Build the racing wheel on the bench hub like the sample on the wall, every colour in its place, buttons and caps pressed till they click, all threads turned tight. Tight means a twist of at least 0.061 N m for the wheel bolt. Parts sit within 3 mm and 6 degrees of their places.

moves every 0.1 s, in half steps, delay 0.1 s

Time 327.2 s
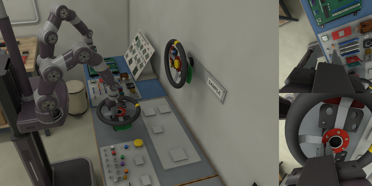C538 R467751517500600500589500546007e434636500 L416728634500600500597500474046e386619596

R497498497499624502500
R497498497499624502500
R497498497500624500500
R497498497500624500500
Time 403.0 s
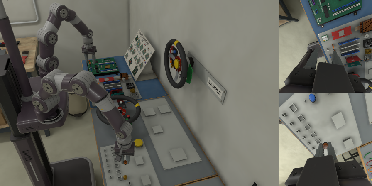C538 R486749436501600500600499494016e441639455 L416728634500600500597500474046e386619596

R468446619501476503500
R467456627502474501500
R466462631502474501500
R463468632502474501500
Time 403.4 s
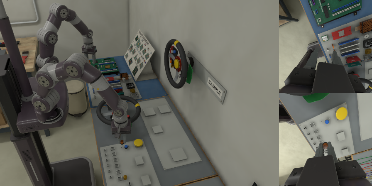C538 R480739460501600499599499511016e433629470 L416728634500600500597500474046e386619596

R463478632504474502500
R463488632504474502500
R465496633502476501500
R464500634502476501500
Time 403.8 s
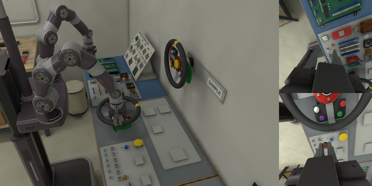C538 R474735484501600499596500527016e428625480 L416728634500600500597500474046e386619596

R462506634504474502500
R462508634504474502500
R462508634504474502500
R462506634502474501500
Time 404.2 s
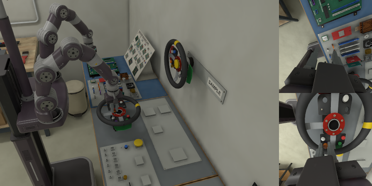C538 R467736511501600499590500543016e426626493 L416728634500600500597500474046e386619596

R465514622502476501500
R471530603504482502500
R479544571504486502500
R488550540
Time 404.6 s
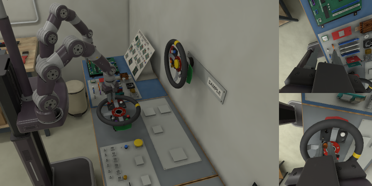C538 R461740538500600499581500558016e426633510 L416728634500600500597500474046e386619596

R493544517
R496528505
R498512499
hold
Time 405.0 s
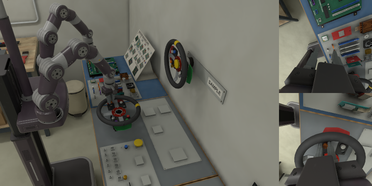C538 R460748542500600500580500560016e428637513 L416728634500600500597500474046e386619596

hold
hold
R499500497
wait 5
R500498496
hold
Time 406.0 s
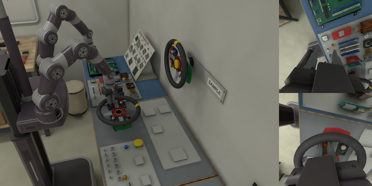C538 R460749542500600500580500560016e428637513 L416728634500600500597500474046e386619596

hold
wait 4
R497500497500498500500
hold
R497502497
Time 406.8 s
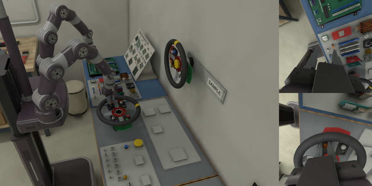C538 R460749541500600500580500561016e428637513 L416728634500600500597500474046e386619596

R499504497
R498508499
R498508499
hold
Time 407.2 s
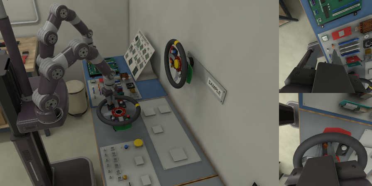C538 R460750542500600500580500561016e428638513 L416728634500600500597500474046e386619596

hold
hold
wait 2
R499504497
R499510497
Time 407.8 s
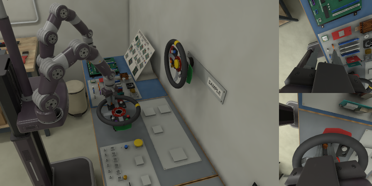C538 R460751542500600500580500561016e429638514 L416728634500600500597500474046e386619596

R499514497
R499516497
R499520497
R497522497
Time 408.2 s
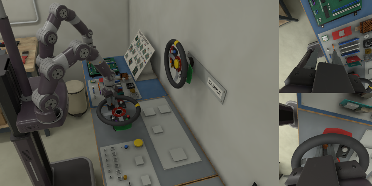C538 R460752542500600500580499561016e429639514 L416728634500600500597500474046e386619597

R497524497
R497520497
R497510497
R497502497
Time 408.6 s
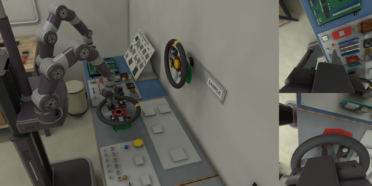C538 R460752542501600500580499561017e429639514 L416728634500600500597500474046e386620597

R497498497
R497494497
hold
hold
hold
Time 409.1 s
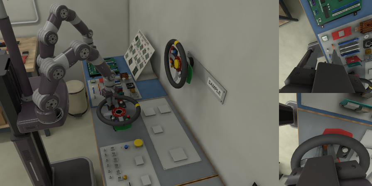C538 R460752542500600500580500561017e429639514 L416728634500600500597500474046e386619596

hold
hold
R497498497
R497498497500500500500
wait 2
R499498497500500500500
hold
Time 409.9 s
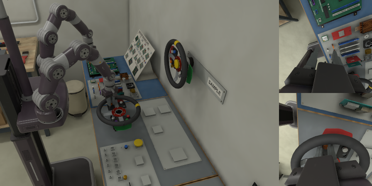C538 R460752542501600500580499561017e429639514 L416728634500600500597500474046e386619596

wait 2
R499498497500500500510
R499496497500500500507
R497494497
hold
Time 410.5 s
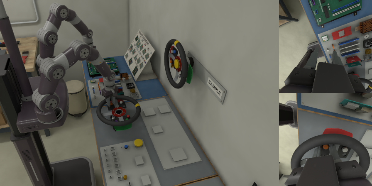C538 R460752542501600500580499561024e429639514 L416728634500600500597500474046e386619596

hold
hold
R499496497
R499488497
R500474494
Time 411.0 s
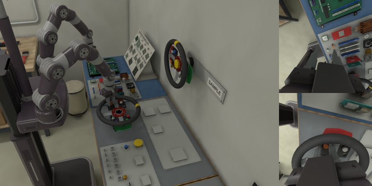C538 R460751542501600500580499561024e429638514 L416728634500600500597500474046e386619596

R505456483
R510446465499502502500
R521448439
R531460415500504500500
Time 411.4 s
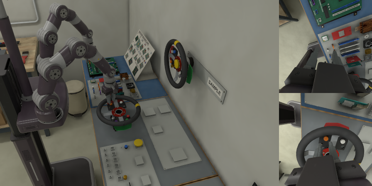C538 R462741535500600500580500560024e426632507 L416728634500600499597500474046e386619596

R539476395
R542490383498504499500
R543496379498504499500
R543496379498504499500
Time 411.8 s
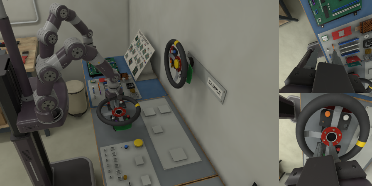C538 R470738512500600501582499558024e429628494 L416728634500600499597500474046e386619597

R543496379498504499500
R542500381498504499500
R542510383498506499500
R539524389
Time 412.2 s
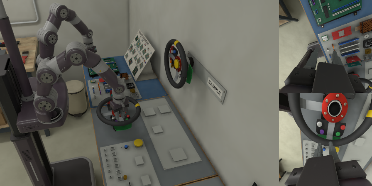C538 R478738491500600501583500555024e432629485 L416728634500600500597500474046e386619596

R534550402496504498500
R526572420496506498500
R519586443
R512588461
